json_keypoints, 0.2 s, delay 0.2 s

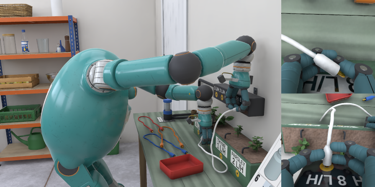R 521 -320 227, -9 -1 -100, -10 100 0, 7, tips 0 -13 128, 12 11 131, -12 12 130. L 474 -132 24, 1 -3 -100, 2 100 -3, 0, tips 0 -6 123, 12 5 127, -12 5 127. Base. Camera 85 -1211 497, 10 97 -20, 99 -11 -3
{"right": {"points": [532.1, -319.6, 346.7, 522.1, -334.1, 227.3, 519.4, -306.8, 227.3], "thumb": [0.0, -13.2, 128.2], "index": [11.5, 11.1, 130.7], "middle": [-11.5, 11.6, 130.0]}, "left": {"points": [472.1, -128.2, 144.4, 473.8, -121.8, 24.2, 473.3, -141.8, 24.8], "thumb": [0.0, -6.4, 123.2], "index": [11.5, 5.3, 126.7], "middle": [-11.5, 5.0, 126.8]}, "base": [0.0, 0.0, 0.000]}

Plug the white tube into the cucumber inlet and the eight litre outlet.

{"right": {"points": [532.5, -319.6, 345.5, 522.5, -342.4, 226.0, 518.3, -298.3, 226.2], "thumb": [0.0, -21.1, 129.3], "index": [11.5, 20.0, 130.5], "middle": [-11.5, 21.3, 130.5]}, "left": {"points": [476.7, -127.5, 143.3, 477.2, -120.8, 23.1, 476.9, -140.7, 23.6], "thumb": [0.0, -18.3, 112.9], "index": [11.5, 17.9, 116.7], "middle": [-11.5, 16.6, 117.5]}, "base": [-0.1, 0.0, 0.000]}
